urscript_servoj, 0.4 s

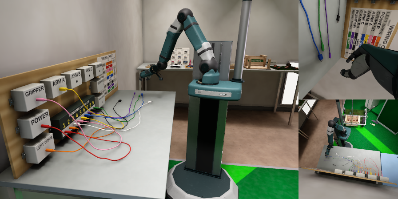R joints 105 25 133 -39 -66, -100 -514 140, -68 -42 -60, 53 -85 0, 18, tips 15 24 124, 15 70 125, 6 44 74. Torso joints 635. Base. Camera 1358 170 491, -87 -38 -31, -40 92 -1
servoj([1.8266, 0.4301, 2.3161, -0.6731, -1.1490])
rq_move(208)
set_thumb([0.015, 0.024, 0.124])
set_index([0.015, 0.070, 0.125])
set_middle([0.006, 0.044, 0.074])
set_torso([0.635])
set_base([0.000, 0.000, 0.0000])

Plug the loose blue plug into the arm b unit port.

servoj([1.8246, 0.4260, 2.3192, -0.6725, -1.1483])
rq_move(207)
set_middle([0.006, 0.044, 0.075])
set_base([0.000, 0.000, -0.0198])
